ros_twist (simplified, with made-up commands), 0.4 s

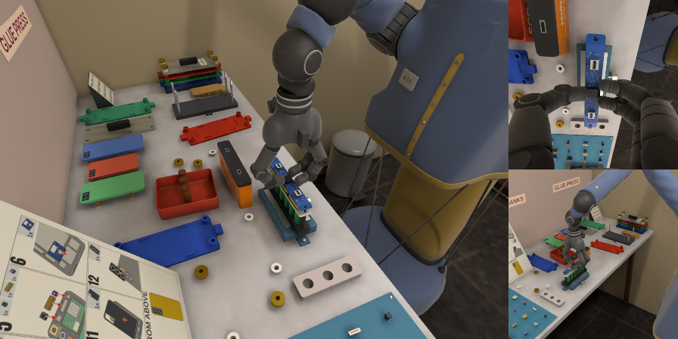R 619 129 102, 0 0 -100, -100 1 0, 16, tips 0 -21 158, 15 18 160, -15 18 160. Camera 842 524 530, -26 -70 -66, -93 37 -2

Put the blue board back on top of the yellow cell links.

twist: {linear: {x: 0.000, y: 0.000, z: -0.020}, angular: {x: 0.00, y: 0.00, z: 0.00}}
gripper: {position: 0.002}
thumb: {thumb_x: 0.000, thumb_y: 0.000, thumb_z: 0.000}
index: {index_x: 0.000, index_y: 0.000, index_z: 0.000}
middle: {middle_x: 0.000, middle_y: 0.000, middle_z: 0.000}
